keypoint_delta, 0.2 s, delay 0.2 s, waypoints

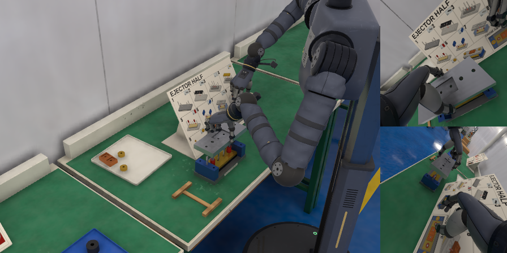R 226 972 1610, 0 100 -1, -63 -1 -77, 39, tips 15 20 124, 24 74 126, 6 74 125, -10 40 66, -22 39 60. L 118 964 1344, -1 100 1, 78 1 -63, 84, tips 16 1 125, 24 -97 125, 7 -98 125, -10 -43 56, -22 -42 51. Base. Camera 1115, 0 57 82, 100 0 0

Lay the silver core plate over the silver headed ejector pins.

R500500499498499496503499503t500500500i500500500m501500500r500500500l500500500 L501509501490500510511500491t501458496i499522502m500520499r500500500l501501501 B500500500
